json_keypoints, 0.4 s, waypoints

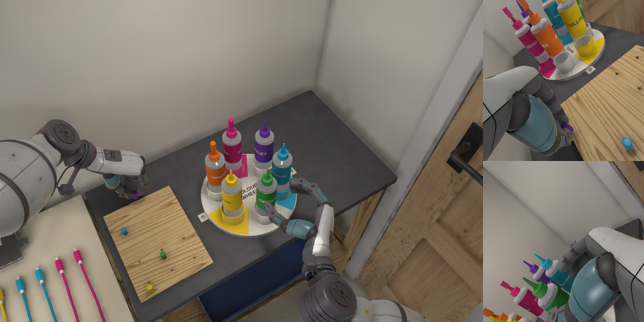R 579 46 962, 83 51 -20, 52 -85 0, 63, tips 21 16 153, 34 99 154, 9 99 154. L 727 398 866, -1 0 -100, -19 98 0, 0, tips 21 -44 153, 24 -72 154, 9 -55 80. Base. Camera 129 215 1757, 58 -10 -81, -18 -98 -1
{"right": {"points": [479.4, -16.0, 986.0, 557.7, 81.0, 961.9, 601.1, 10.6, 961.5], "thumb": [21.0, 16.2, 153.1], "index": [33.7, 99.2, 154.0], "middle": [9.3, 99.4, 154.1]}, "left": {"points": [729.1, 398.3, 986.0, 725.5, 407.5, 866.0, 729.3, 387.9, 866.0], "thumb": [21.0, -44.3, 152.8], "index": [24.3, -71.9, 154.4], "middle": [8.8, -55.4, 79.6]}, "base": [0.0, 0.0, 0.000]}

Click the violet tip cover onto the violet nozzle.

{"right": {"points": [479.5, -16.3, 986.3, 557.7, 80.7, 962.2, 601.2, 10.2, 961.8], "thumb": [21.2, 15.0, 152.9], "index": [33.7, 99.5, 154.0], "middle": [9.3, 101.0, 154.0]}, "left": {"points": [737.8, 349.0, 1083.5, 733.8, 358.5, 963.6, 737.7, 338.4, 963.6], "thumb": [22.2, -54.2, 149.1], "index": [26.0, -61.6, 150.8], "middle": [8.8, -55.2, 79.6]}, "base": [0.2, -0.3, 0.000]}
